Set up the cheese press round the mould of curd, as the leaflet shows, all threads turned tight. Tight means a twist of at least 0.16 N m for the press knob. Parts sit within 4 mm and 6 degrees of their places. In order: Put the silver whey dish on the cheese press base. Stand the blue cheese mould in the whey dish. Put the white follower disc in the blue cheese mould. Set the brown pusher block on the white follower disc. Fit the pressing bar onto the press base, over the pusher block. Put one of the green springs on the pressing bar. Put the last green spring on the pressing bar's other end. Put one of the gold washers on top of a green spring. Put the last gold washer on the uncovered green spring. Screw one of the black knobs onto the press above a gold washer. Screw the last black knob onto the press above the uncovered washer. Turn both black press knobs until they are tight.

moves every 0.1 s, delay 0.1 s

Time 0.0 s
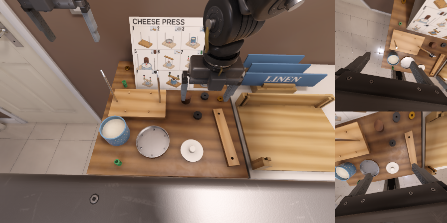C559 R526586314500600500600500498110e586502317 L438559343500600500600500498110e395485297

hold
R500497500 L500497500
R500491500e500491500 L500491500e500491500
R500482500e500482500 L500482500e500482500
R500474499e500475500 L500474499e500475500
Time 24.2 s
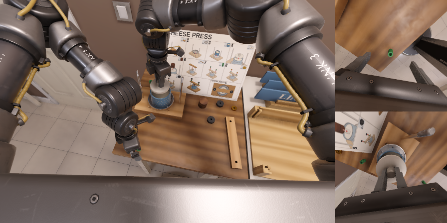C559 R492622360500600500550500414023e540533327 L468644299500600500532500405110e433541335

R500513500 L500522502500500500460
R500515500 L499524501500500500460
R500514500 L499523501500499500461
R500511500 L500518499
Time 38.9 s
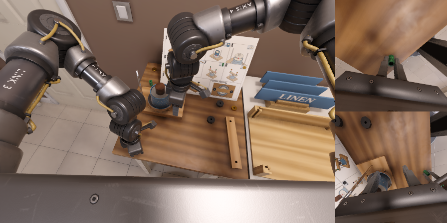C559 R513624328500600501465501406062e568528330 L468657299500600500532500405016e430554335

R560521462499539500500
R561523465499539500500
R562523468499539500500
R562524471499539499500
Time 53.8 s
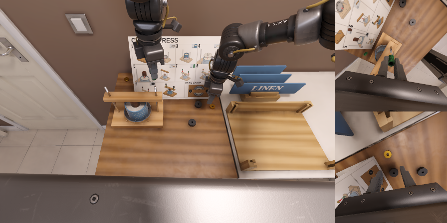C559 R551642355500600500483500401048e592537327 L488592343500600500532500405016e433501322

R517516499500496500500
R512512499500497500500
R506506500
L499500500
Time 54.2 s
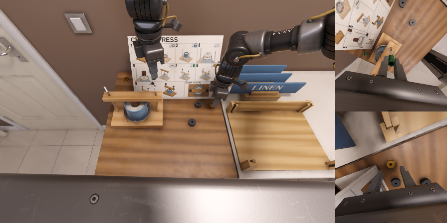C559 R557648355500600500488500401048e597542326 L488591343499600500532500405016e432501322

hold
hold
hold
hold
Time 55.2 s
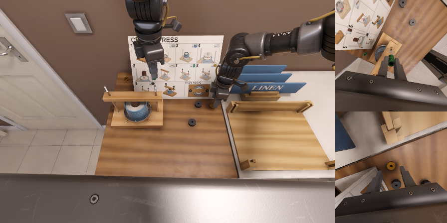C559 R558650355500600500488500401048e598543326 L488592343500600500532500405016e433501322

R500516500500500499500 L500515500
R500518500 L500517500
R500518500 L500519499
R500514499 L500515499
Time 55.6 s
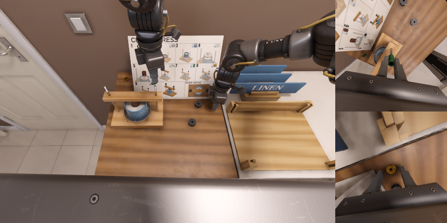C559 R558656355501600500488500401048e596547327 L488598343499600500532500405016e433505324

R500509499 L500511500
L500506500
R500501500 L500504499
L500502499
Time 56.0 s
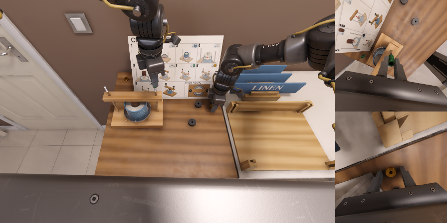C559 R558659355500600500488500401048e596550327 L488602343500600500532500405016e433508326

hold
hold
hold
R500500499500500500470 L499505500
L499510500
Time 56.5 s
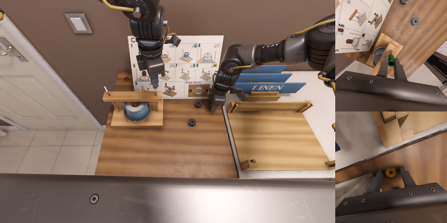C559 R558659355500600500488500401048e596550327 L488603343500600500532500405016e434509326

R500500500 L499517500
L500520500e504509505
L500523500e505512506
L500521500
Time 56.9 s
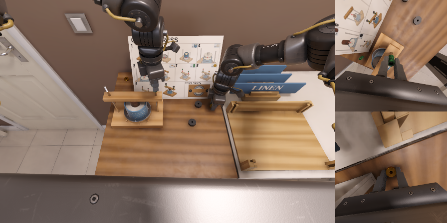C559 R558660355500600500488500401027e596551327 L488610343499600499532500405016e434513328

L500518499
L500512500
L500506500
hold
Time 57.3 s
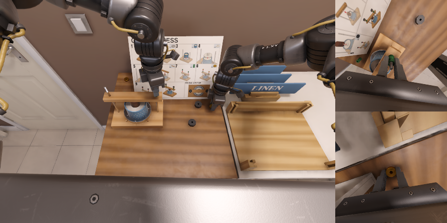C559 R558660355501600500488500401027e596551327 L488616343500600500532500405016e435517329

hold
hold
L500500500500500500524
hold
hold
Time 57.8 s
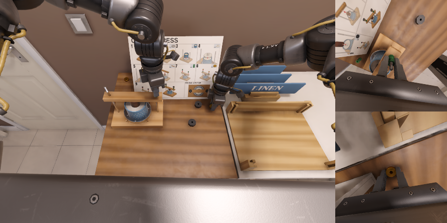C559 R558660355500600500488500401027e596551327 L488616343500600500532500405016e435518330

hold
hold
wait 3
L500495499
L500487500
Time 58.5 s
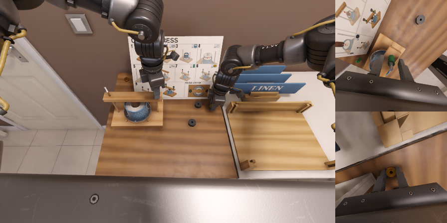C559 R558660355500600500488500401027e596551327 L488616343499600500532500405040e435517330

L500478500
L499470500500499500500
L491468505500498500500
L478471514500496500500
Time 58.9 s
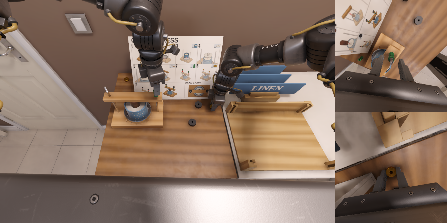C559 R558660355500600500488500401027e596551327 L488609343500600500532500405040e434513328

L464485522500494500500e473490494
L457505527500493500500e471504499
L455523529500493500500e471515503
L455536529500493500500e473525506
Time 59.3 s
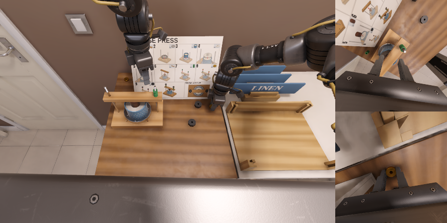C559 R558660355500600500488500401027e596551327 L474604351500600500540500408040e422511326

L456541528500493500500
L457545527500494500500
L459546526501494500500
L461548525501494500500e481542507
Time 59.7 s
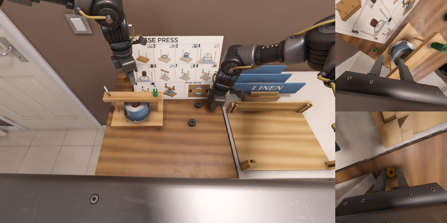C559 R558660355500600500488500401027e596551327 L460617361500600499547499412040e415520328

L464547521501494500500e484543506
L471542517500495500500e489536504
L480534513501496500500e494533503
L488526508501497501500e496526502
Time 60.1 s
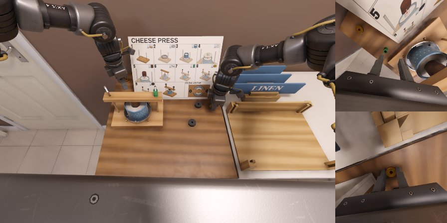C559 R558660355501600500488500401027e596551327 L446635369500600499553499415040e409535330

L494517504e497518501
L497508501
hold
L500499500
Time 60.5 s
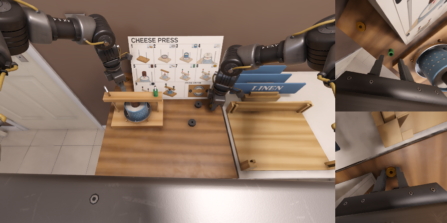C559 R558660355500600500488500401027e596551327 L442643371499600500555500417040e408542331

hold
hold
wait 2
L501505500500502499500
L501511501500504499500
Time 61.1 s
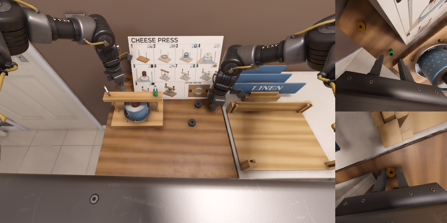C559 R558660355500600500488500401027e596551327 L442643372499600500555500417040e408542331

L501519501500506500500
L501522501500506500500
L501524500500505500500
L500522500
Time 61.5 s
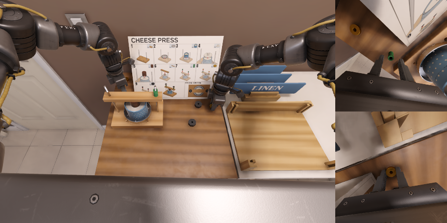C559 R558660355500600500488500401027e596551327 L443650372500600500549500413040e410546331

L500518500
L500512500
L500506500
hold
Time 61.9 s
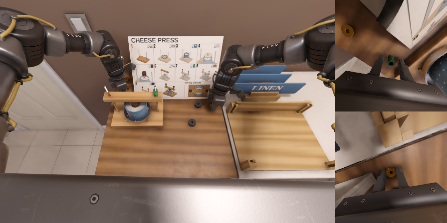C559 R558660355500600500488500401027e596551327 L443656372500600500548500412040e411552332

L500500500
hold
hold
L500500500500500500469
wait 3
